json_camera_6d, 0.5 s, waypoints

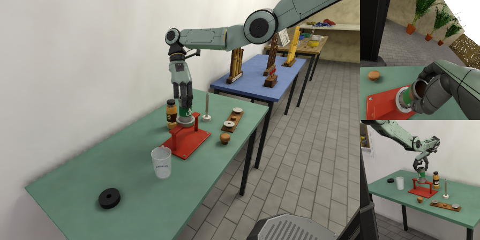R 22 -82 843, 3 86 51, 11 51 -85, 51, tips 19 21 149, 31 90 150, 8 90 150, -14 48 80. Camera 1401, -3 -85 -52
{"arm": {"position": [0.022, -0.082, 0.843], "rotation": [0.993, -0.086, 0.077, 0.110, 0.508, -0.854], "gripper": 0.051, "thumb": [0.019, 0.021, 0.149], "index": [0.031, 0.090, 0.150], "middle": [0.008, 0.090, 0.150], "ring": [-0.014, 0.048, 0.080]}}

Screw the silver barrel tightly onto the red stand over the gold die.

{"arm": {"position": [0.021, -0.082, 0.844], "rotation": [0.952, 0.127, -0.279, -0.304, 0.500, -0.811], "gripper": 0.032, "thumb": [0.022, 0.045, 0.143], "index": [0.030, 0.079, 0.148], "middle": [0.008, 0.078, 0.146], "ring": [-0.014, 0.048, 0.073]}}
